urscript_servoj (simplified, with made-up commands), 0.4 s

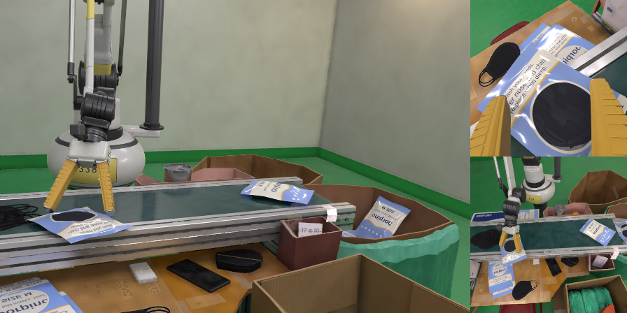R joints -4 42 154 -10 54 -163, 684 8 161, 59 -11 -80, -17 -98 0, 105. Torso joints 21. Camera 1680 112 542, -95 22 -23, 21 97 8
servoj([-0.0706, 0.7247, 2.6839, -0.1828, 0.9448, -2.8365])
rq_move(14)
set_torso([0.021])

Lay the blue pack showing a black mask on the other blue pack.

servoj([-0.0695, 0.7794, 2.7180, -0.1803, 0.9496, -2.8379])
